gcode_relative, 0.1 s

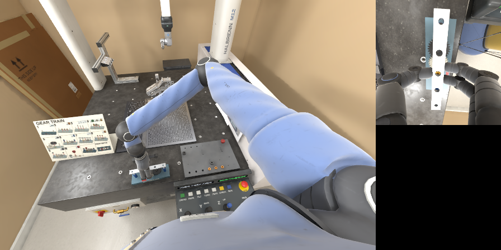R 517 116 81, 1 0 -100, -100 8 -1, 19, tips 0 -22 158, 15 19 159, -15 20 159. Base. Camera 133 -25 873, 63 -19 -75, -28 -96 0

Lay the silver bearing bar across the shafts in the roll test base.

G91 G1 X0.8 Y-0.6 Z-2.3 A0.0 B0.0 C0.0 S4.0
